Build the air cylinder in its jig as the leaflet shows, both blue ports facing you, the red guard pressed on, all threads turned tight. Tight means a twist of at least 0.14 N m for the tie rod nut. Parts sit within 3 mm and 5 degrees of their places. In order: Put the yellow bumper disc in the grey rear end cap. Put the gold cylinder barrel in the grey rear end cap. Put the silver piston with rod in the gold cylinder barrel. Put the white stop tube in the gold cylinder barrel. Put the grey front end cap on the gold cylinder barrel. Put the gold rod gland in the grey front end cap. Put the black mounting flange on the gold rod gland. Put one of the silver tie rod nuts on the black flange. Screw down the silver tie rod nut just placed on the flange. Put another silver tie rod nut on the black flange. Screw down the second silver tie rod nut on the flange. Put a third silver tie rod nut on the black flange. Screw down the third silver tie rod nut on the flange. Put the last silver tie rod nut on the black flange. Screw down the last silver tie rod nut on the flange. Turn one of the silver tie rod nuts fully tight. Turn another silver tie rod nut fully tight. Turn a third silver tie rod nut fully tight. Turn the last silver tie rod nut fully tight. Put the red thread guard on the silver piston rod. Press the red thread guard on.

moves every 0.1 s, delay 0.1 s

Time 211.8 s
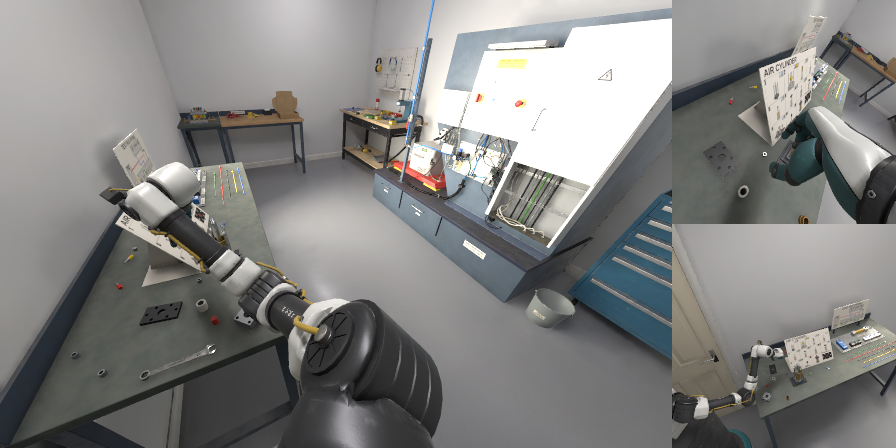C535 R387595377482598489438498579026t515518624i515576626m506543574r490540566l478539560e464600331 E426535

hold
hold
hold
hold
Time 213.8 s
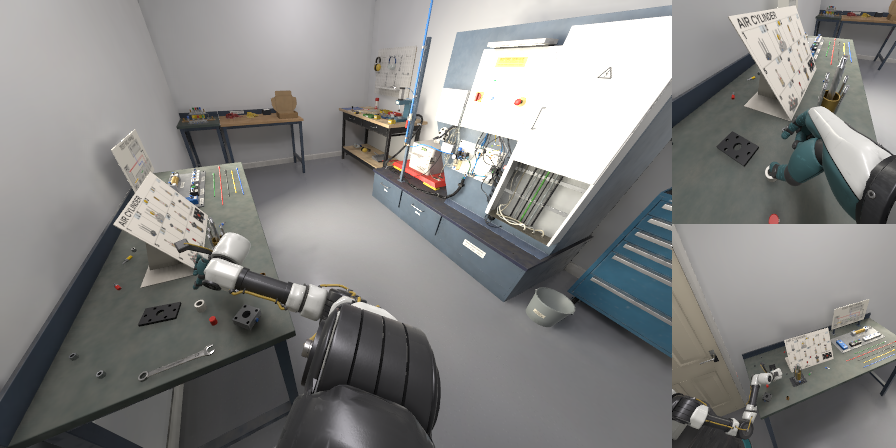C535 R396634369443578473457500590026t515518624i515576626m506543574r490540566l479539560e510617330 E426535

R507523494496504508500
R503510497
hold
hold
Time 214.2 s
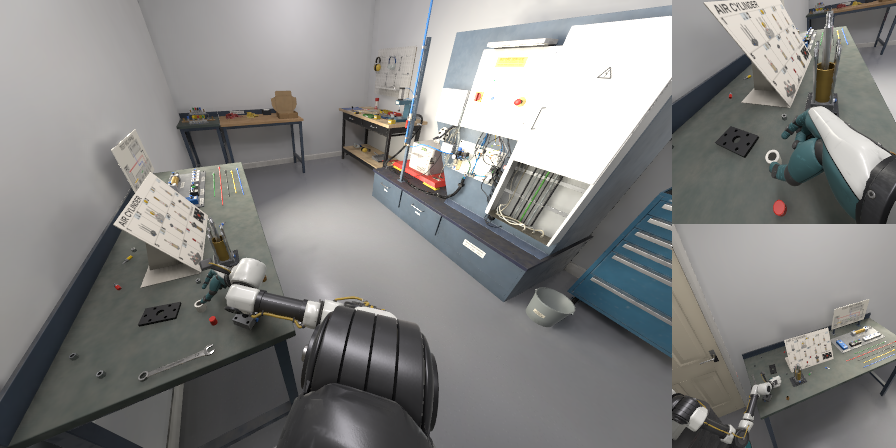C535 R399642367435571472461500592026t515518624i515576626m506543574r490540566l478539560e514619327 E426535

hold
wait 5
R498499499
hold
hold
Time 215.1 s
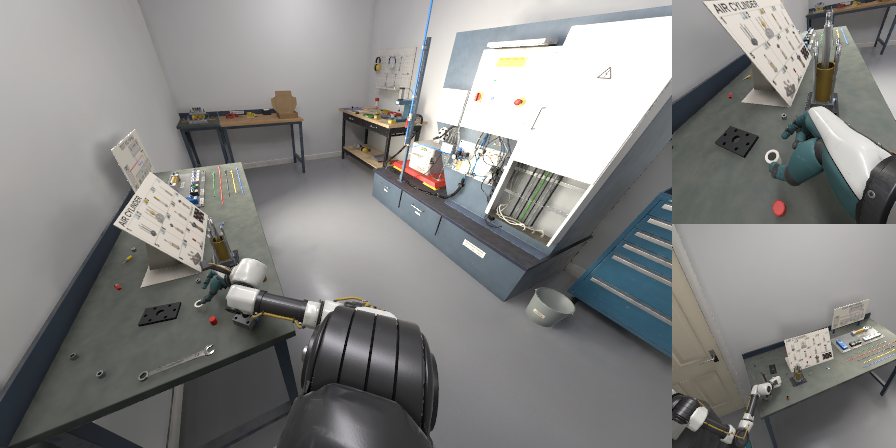C535 R398642367435571472461500592026t515518624i515576626m506543574r490540566l479539560e514619327 E426535

hold
R498503498
R495508497
R491515495
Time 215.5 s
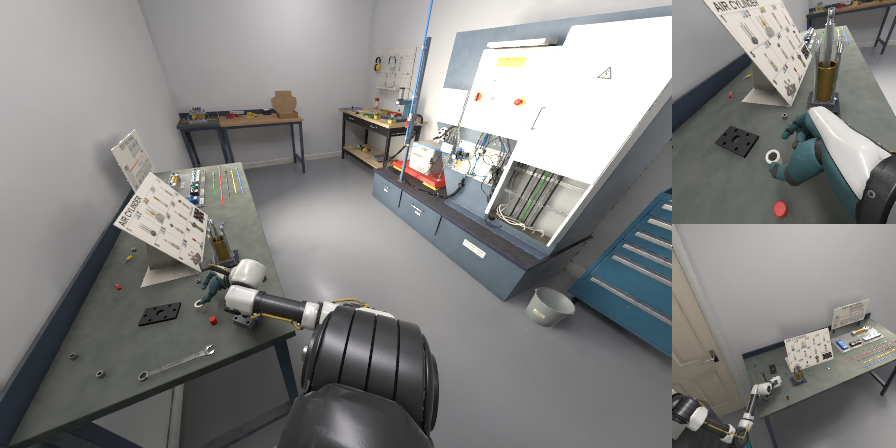C535 R397644367435571472461500592026t515518624i515576626m506543574r490540566l479539560e512621325 E426535

R488519494
R489518494
R492513495
R496506497
